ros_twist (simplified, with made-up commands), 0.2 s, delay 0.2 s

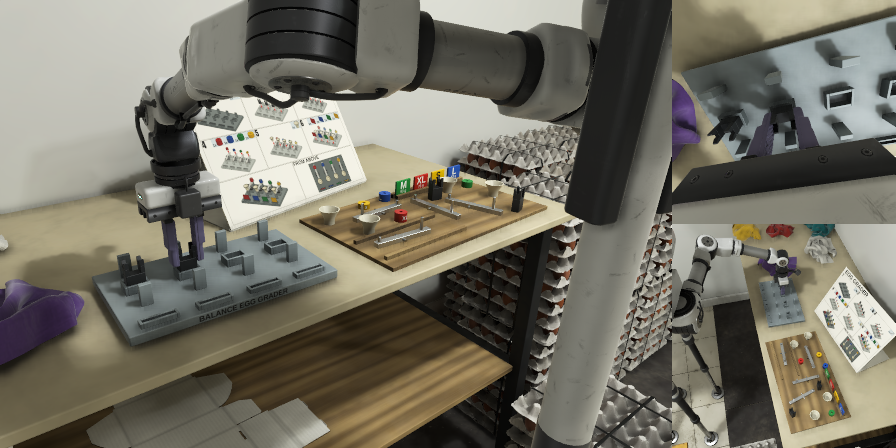R 617 424 55, 0 0 -100, 20 -98 0, 28. Base. Camera -153 518 423, 84 -38 -39, -41 -91 1

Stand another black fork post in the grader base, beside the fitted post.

twist: {linear: {x: 0.000, y: 0.000, z: 0.000}, angular: {x: 0.00, y: 0.00, z: 0.00}}
gripper: {position: 0.038}
cmd_vel: {linear: {x: 0.000, y: 0.000}, angular: {z: 0.00}}
